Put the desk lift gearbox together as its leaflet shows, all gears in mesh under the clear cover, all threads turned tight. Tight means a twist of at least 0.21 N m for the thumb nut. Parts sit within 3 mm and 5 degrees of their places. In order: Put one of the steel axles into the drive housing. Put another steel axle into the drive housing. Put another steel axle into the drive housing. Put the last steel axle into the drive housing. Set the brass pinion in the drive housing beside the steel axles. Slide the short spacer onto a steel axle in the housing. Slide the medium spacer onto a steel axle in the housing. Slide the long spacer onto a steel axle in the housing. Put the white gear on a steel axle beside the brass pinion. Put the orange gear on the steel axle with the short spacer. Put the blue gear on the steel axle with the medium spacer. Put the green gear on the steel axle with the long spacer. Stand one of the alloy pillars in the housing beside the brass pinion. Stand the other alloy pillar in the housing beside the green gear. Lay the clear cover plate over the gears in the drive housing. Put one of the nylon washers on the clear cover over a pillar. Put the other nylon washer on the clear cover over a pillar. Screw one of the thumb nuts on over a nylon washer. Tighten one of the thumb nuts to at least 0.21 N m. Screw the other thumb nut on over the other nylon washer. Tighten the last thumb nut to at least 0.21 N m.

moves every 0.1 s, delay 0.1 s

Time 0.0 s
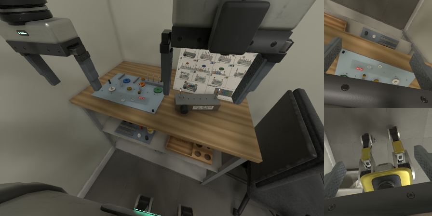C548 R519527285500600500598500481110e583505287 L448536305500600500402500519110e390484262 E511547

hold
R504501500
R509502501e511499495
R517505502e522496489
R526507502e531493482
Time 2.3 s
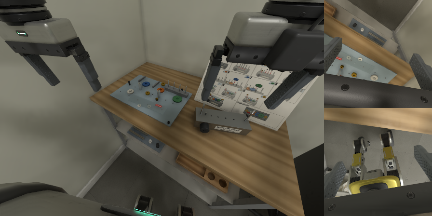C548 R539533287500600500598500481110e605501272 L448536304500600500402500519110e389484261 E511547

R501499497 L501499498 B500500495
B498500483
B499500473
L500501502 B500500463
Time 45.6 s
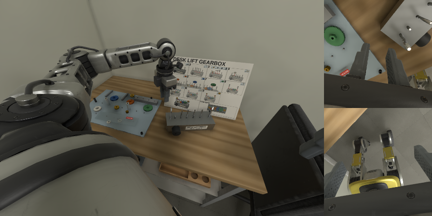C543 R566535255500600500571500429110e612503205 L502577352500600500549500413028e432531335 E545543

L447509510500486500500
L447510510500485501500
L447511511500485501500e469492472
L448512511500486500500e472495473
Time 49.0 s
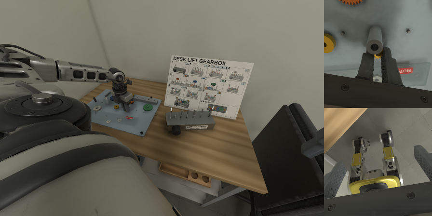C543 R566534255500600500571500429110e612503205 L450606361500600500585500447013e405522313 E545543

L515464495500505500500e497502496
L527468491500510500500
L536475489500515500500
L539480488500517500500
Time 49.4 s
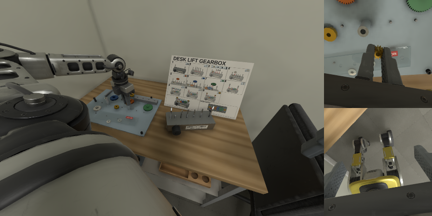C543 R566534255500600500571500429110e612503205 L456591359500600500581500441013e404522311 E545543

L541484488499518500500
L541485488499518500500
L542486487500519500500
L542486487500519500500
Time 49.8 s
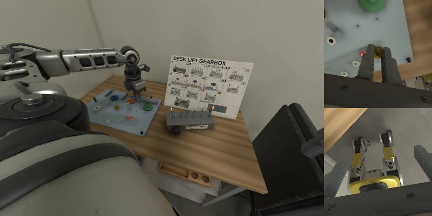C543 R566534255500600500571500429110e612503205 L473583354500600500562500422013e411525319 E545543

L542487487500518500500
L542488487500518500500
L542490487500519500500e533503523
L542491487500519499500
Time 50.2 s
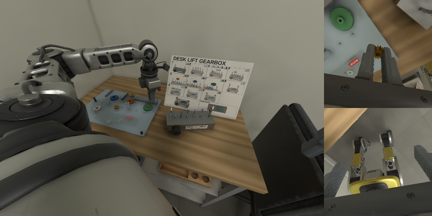C543 R566534255500600500571500429110e612503205 L492577349499600500538500408013e423528329 E545543

L543494487500518499500
L542499487500517500500
L537508489500512500500
L530518491500507500500
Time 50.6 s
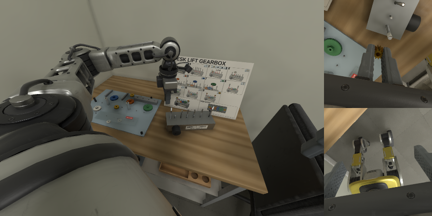C543 R566534255500600500571500429110e612503205 L510575343500600500512500401013e439530338 E545543

L517526494
L506529498500501499500
L501526500
L500520500
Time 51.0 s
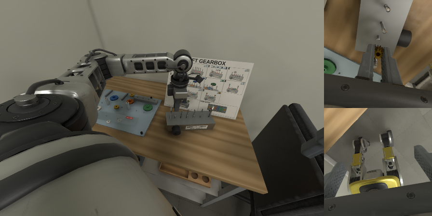C543 R566534255500600500571500429110e612503205 L518585340500600500505500400013e446534340 E545543

L500511500
hold
hold
hold
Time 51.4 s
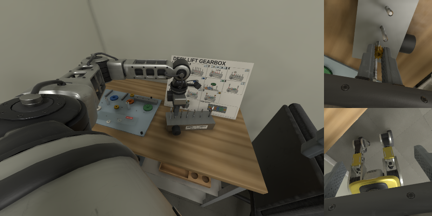C543 R566534255500600500571500429110e612503205 L518590340500600500505500400013e446536339 E545543

L500504500
L500507500
L500508500
L500507500
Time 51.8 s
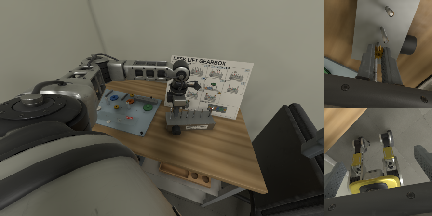C543 R566534255500600500571500429110e612503205 L518592340500600500505500400013e446536339 E545543

L500507500
L500507500
L500507500
L500507500
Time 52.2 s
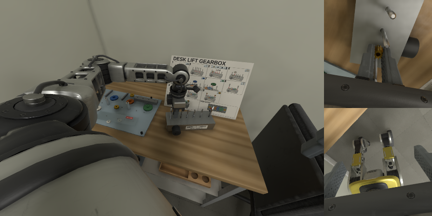C543 R566534255500600500571500429110e612503205 L518595340500600500505500400013e446537339 E545543

L500508500
L500507500
L500504500
hold
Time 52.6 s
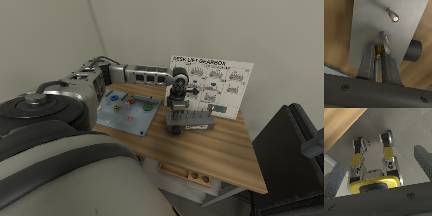C543 R566534255500600500571500429110e612503205 L518598340500600500505500400013e446538339 E545543

hold
L500501500500500500513
hold
hold
hold
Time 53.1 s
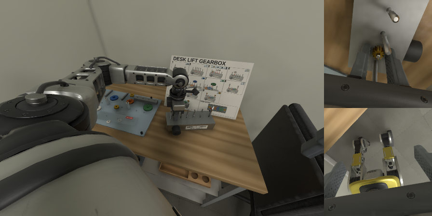C543 R566534255500600500571500429110e612503205 L518599340500600500505500400026e446538339 E545543

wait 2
L500492500
L500482500
L500473500
L500468500
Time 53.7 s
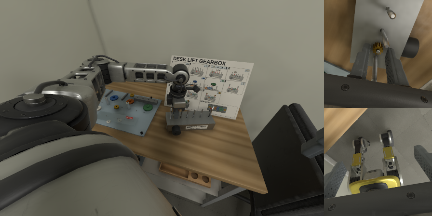C543 R566534255500600500571500429110e612503205 L518593340500600500505500400026e446537339 E545543

L499465500
L496466498499500501496e498487501
L486473494e488487498
L474482490500500500500
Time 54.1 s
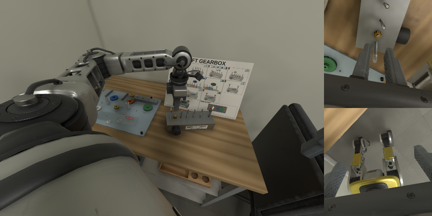C543 R566534255500600500571500429110e612503205 L517579340500600500505500400022e446533340 E545543

L461493486
L454502483
L454510482
L457516484
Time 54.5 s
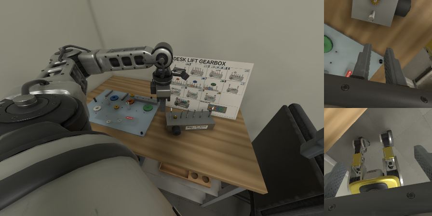C543 R566535255500600500571500429110e612503205 L500577333501600500505500400022e431529334 E545543

L466517487
L476515490
L481515493
L480517493
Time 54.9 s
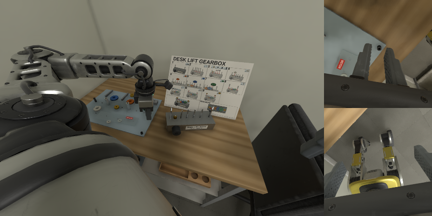C543 R566535255500600500571500429110e612503205 L487584328501600500505500400022e415527324 E545543

L478524492
L478530491
L485528494
L492520497
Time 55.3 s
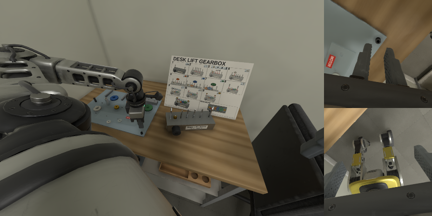C543 R566535255500600500571500429110e612503205 L478595325500600500505500400022e408524317 E545543

L497511499
hold
hold
hold
L501506501
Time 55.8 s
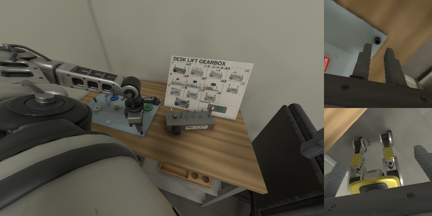C543 R566535255500600500571500429110e612503205 L477599324500600500505500400022e408523316 E545543

L501513501
L500518500
L500521500
L500518500
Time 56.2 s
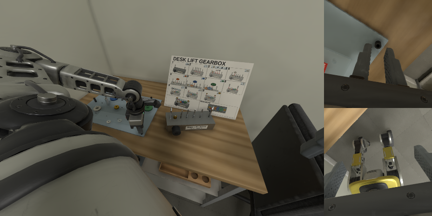C543 R566535255500600500571500429110e612503205 L477604325500600500505500400022e409524318 E545543

L500513500
L500506500
hold
hold
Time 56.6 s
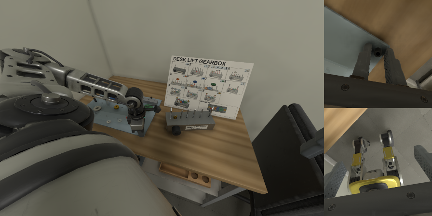C543 R566535255500600500571500429110e612503205 L477610325500600500505500400022e411526320 E545543

L500500500500500500478
hold
hold
hold
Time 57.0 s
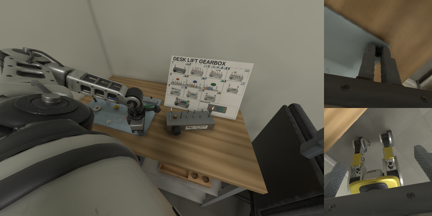C543 R566535255500600500571500429110e612503205 L477610325500600500505500400011e411526319 E545543

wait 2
L500493500
L501484500
L503473501
L508466503
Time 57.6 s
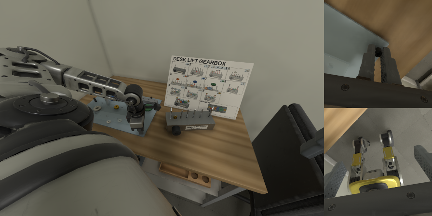C543 R566535255500600500571500429110e612503205 L477605325500600500505500400011e410525319 E545543

L516464505
L523466506
L522473506
L518480506
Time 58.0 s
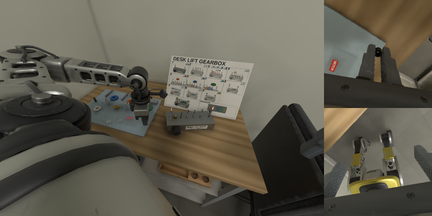C543 R566535255500600500571500429110e612503205 L484590327500600500505500400011e412526321 E545543

L518482505
L521481506
L530480509
L539479512e540504526
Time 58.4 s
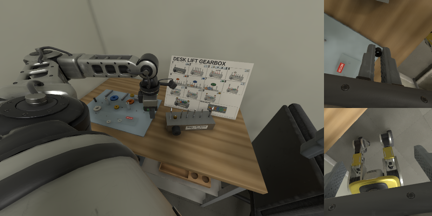C543 R566535255500600500571500429110e612503205 L493582329500600500505500400011e419528327 E545543

L545483513e548501526
L548487514
L549492514
L549496514
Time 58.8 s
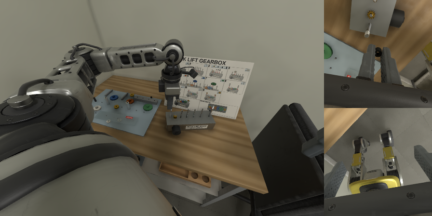C543 R566534255500600500571500429110e612503205 L513574335500600500505500400011e438529338 E545543

L547501514
L542505513
L528510509
L514513504
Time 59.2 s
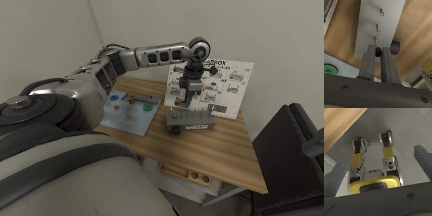C543 R566534255500600500571500429110e612503205 L531575341500600499505500400011e459531342 E545543

L504510502
hold
hold
hold
L500505500
